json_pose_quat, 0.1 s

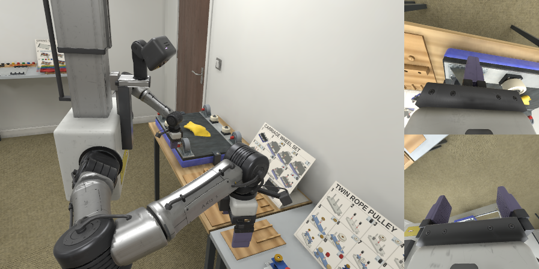R 405 -449 438, 0 0 -100, 0 -100 0, 94. L 294 487 111, -1 0 -100, -28 96 0, 0. Base. Camera 233 -927 932, 14 88 -46, 99 -12 7
{"right": {"position": [0.405, -0.449, 0.438], "rotation": [0.001, 1.000, 0.000, -0.001], "gripper": 0.094}, "left": {"position": [0.294, 0.487, 0.111], "rotation": [0.005, 0.141, -0.990, -0.001], "gripper": 0.000}, "base": [0.000, 0.000, 0.000]}

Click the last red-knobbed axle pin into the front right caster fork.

{"right": {"position": [0.407, -0.449, 0.438], "rotation": [0.000, 1.000, 0.000, 0.000]}, "left": {"position": [0.307, 0.491, 0.111], "rotation": [0.002, 0.141, -0.990, -0.001]}}
